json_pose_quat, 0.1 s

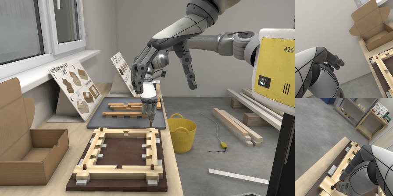R 549 -151 98, 0 0 -100, 8 100 0, 0, tips 17 40 134, 17 61 135, 7 49 68, -11 47 60. L 603 203 331, 0 0 -100, -100 0 0, 104, tips 9 10 133, 25 -112 135, 6 -113 135, -11 -113 131. Base. Camera 743 645 448, -21 -93 -31, -98 22 1
{"right": {"position": [0.549, -0.151, 0.098], "rotation": [0.002, -0.042, -0.999, 0.002], "gripper": 0.000, "thumb": [0.017, 0.040, 0.134], "index": [0.017, 0.061, 0.135], "middle": [0.007, 0.049, 0.068], "ring": [-0.011, 0.047, 0.060]}, "left": {"position": [0.603, 0.203, 0.331], "rotation": [0.000, 0.707, -0.707, -0.001], "gripper": 0.104, "thumb": [0.009, 0.010, 0.133], "index": [0.025, -0.112, 0.135], "middle": [0.006, -0.113, 0.135], "ring": [-0.011, -0.113, 0.131]}, "base": [0.000, 0.000, 0.000]}

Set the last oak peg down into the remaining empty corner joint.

{"right": {"position": [0.550, -0.147, 0.085], "rotation": [0.000, -0.043, -0.999, 0.000], "thumb": [0.017, 0.054, 0.129], "index": [0.019, 0.047, 0.130], "middle": [0.007, 0.048, 0.068]}, "left": {"rotation": [0.000, 0.707, -0.707, -0.002]}}
